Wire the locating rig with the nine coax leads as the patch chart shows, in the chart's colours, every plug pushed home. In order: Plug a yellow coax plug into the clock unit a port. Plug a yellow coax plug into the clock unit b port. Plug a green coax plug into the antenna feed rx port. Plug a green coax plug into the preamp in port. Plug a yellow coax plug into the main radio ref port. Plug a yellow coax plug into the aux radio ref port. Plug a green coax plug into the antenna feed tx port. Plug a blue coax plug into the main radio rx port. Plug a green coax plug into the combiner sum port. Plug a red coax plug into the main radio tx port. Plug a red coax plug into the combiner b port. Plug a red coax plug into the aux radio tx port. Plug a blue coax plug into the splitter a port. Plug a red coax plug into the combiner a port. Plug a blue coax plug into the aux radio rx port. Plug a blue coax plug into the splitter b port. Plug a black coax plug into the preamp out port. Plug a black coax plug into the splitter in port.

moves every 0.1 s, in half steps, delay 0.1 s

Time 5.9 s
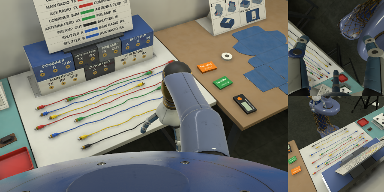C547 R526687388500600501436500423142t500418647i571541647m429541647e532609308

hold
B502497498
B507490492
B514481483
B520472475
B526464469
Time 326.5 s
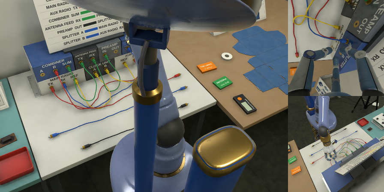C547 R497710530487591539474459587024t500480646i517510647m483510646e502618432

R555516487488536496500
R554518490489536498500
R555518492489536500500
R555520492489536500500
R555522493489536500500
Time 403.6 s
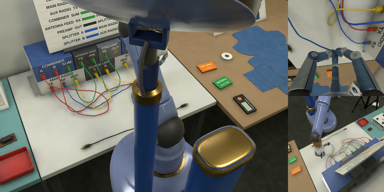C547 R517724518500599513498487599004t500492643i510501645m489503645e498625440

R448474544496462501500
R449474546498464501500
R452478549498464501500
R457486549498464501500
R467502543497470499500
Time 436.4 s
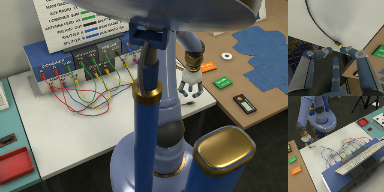C547 R559734477506600502593494536025t500480646i518510647m483510647e517614431

R522518489499516503500
R513512495501508502500
R505506496500504500500
hold
hold
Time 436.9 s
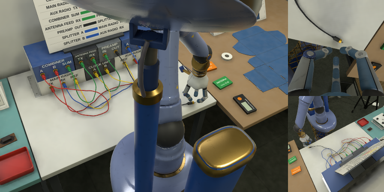C547 R563738475504600501597496526025t500480646i518510647m483510647e520617436

hold
hold
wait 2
R488518509
R477538518
R475544518500502500500
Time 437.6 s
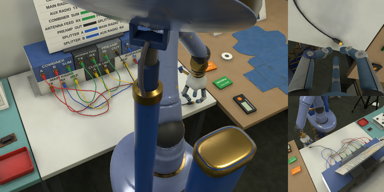C547 R561741476504600501597496526025t500480646i518510647m483510647e520617437

R480538514
R488530509
R497524503
R500514500
R500508500
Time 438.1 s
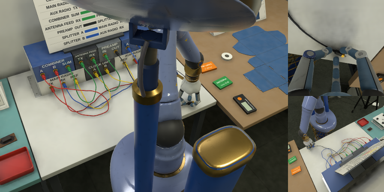C547 R558750478504600501597496525025t500480646i518510647m483510647e519623445

R500504500
Rt500499501
hold
hold
Rt500504501i496497500m504497500
hold
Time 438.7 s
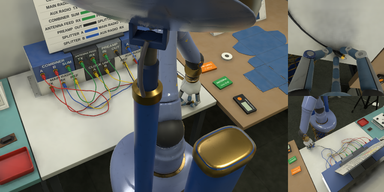C547 R558750478503600501597497525024t500480646i518510647m483510647e520623445

Rt500502500i496497500m504497500
Rt500499499i495498500m505497500
Ri495498500
Rt500501500i499500500m501500500
Rt500505499i495498497m505498497
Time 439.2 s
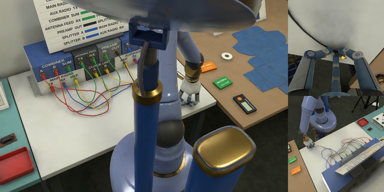C547 R558750478503600501597497525016t500481646i513507647m487507647e520623445

Rt500507498i493496496m508496496
Ri493496496
Rm507497496
hold
hold
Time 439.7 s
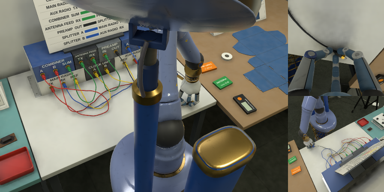C547 R557750478503600501597497525013t500482647i512505646m489505646e520623445

hold
Rt500506498
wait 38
R503504501
hold
hold
R503506501
R503506501501500497500
R502504499502500495500
R500504500501500491500
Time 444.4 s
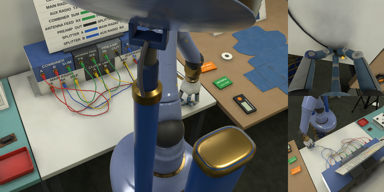C547 R557750478503600501597497525013t500482647i512505646m489505645e520623445

R501502502502500489500
R503502501502500489500
R503502501502500489500
R502502499502500489500t500506497i493498497m506498497
R502500499504500488500t500507497i492497496m507497496
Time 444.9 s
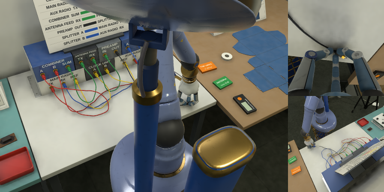C547 R557749478511599503596489525011t500483646i511505645m490505645e515622444

R502500499504500488500t500507497i491497496m509496496
R500500500503500490500t500507497i490496495m510496495
R498498501502500493500t500505498i489496495m511496495
R500498500500500496500t500504499i488496494m512495494
R500498500t500504499i487495493m513495493
